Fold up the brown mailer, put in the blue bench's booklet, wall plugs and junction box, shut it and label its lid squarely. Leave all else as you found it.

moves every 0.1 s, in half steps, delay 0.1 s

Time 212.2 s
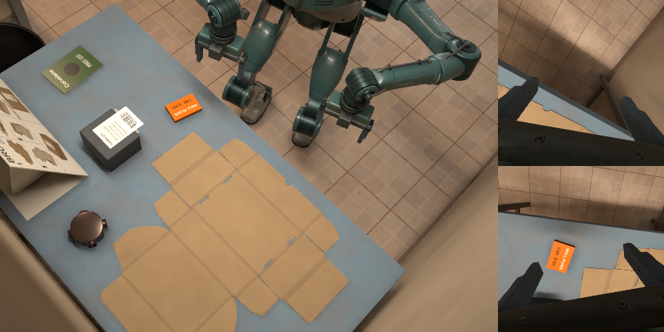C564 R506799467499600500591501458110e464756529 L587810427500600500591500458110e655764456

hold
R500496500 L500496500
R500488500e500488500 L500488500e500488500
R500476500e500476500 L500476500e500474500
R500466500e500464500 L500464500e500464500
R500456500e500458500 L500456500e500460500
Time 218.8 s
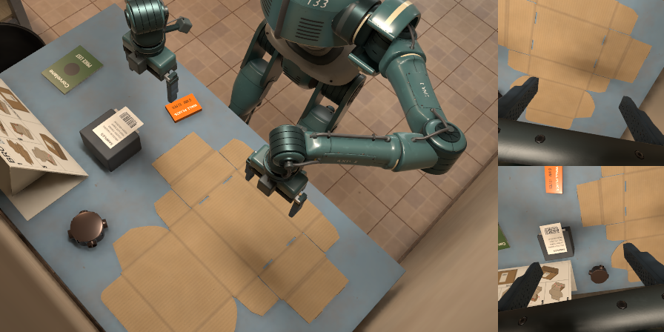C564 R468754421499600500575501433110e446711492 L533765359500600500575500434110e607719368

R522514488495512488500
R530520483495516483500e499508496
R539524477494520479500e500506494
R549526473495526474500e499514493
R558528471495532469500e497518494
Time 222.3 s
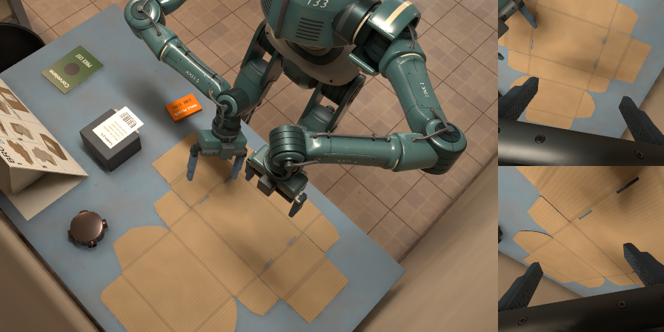C564 R504812392482587455594529519110e459757470 L533765359500600500575500434110e607719368

R515514554526530490500e510504490
R510510546523528492500e509502492
R509506536517522495500e507502493
R506504524513516496500e506500495
R504504516509510497500
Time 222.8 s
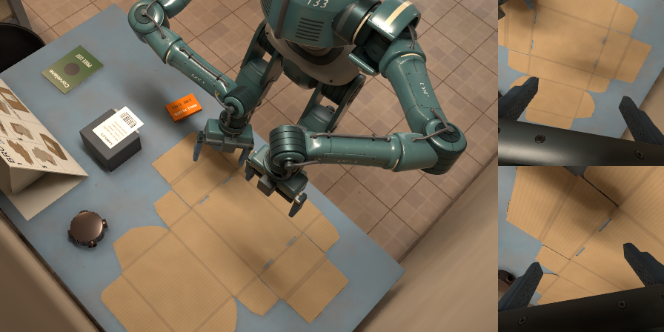C564 R507815404482596478598519501110e461758468 L533765359500600500575500434110e607719368

hold
R500500503
hold
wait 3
L499502501500502500500
L496508504500506500500
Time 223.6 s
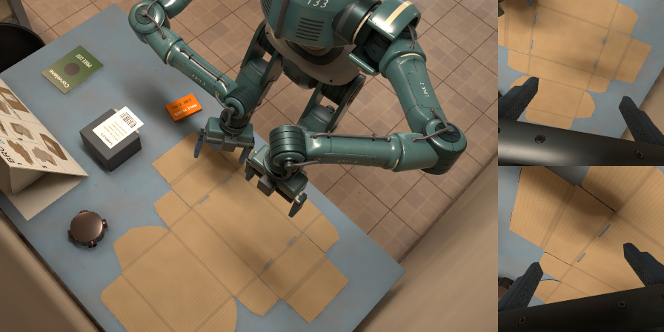C564 R508815406482597482598518498110e462758467 L533765359500600500575500434110e607719368

L491512505499510501500e494514497
L490516507499514501500e492528494
L487522509500518503500e492532494
L485526511500522503500e492536494
L484528512500524503500e490538495
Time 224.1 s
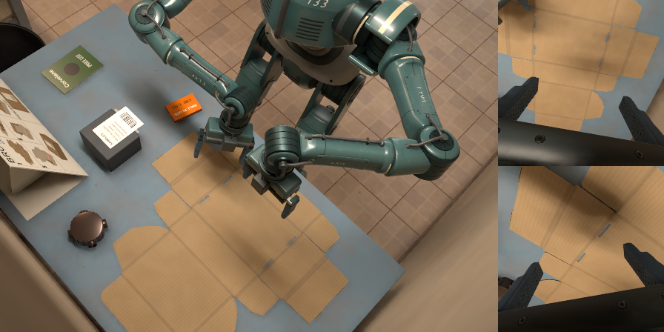C564 R507815406482597482598518498110e462758467 L531769361498600499566501425110e605724367

L483532514500528506500e490546495
L482536516498530507500e493554496
L482536516500530508500e494554500
L482540516500530508500e496560501
L484538515498530510500e498564504
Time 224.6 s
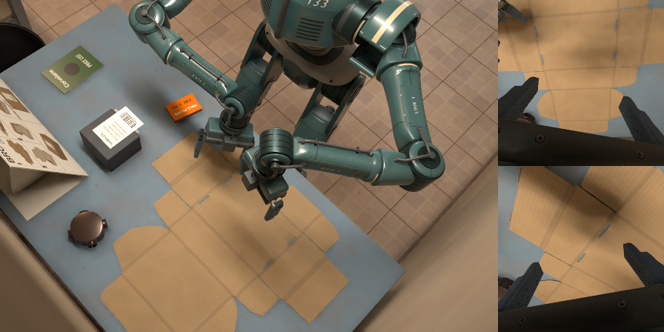C564 R508815406482597482598518498110e462758467 L526778365493600500544503410110e603737366

L490540512497528511500e503570509
L493540510497528511500e507576513
L497540506497526511500e508574517
L501540501497522511500e515574522
L507542499495520513500e519574526
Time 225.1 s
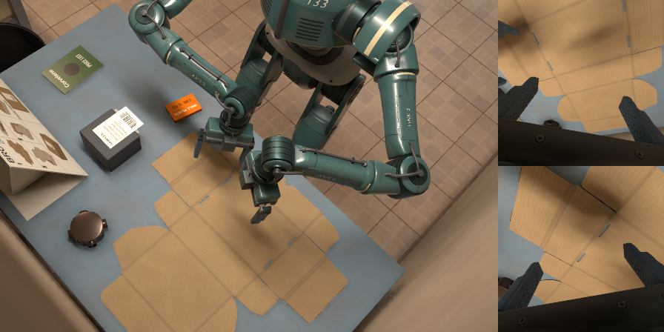C564 R507815406482597482598518498110e462758467 L524789367483599500519503402110e604755369

L514542495494518511500e523572531
L520540489493514510500e526566533
L527538485491510508500e528562536
L535540484490508504500e531558539
L540540482490506501500e532552541
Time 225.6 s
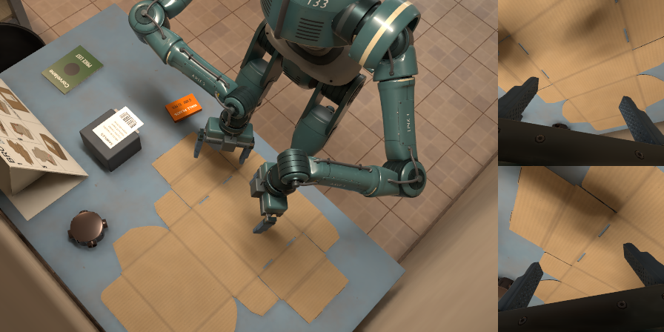C564 R507815406482597482598518498110e462758467 L529800365475597496505498400110e611774377

L546536479490504501500e534546542
L550534481490504498500e534540542
L553534481490502495500e532534541
L554532482490500495500e533530538
L553528484492498494500e530524535
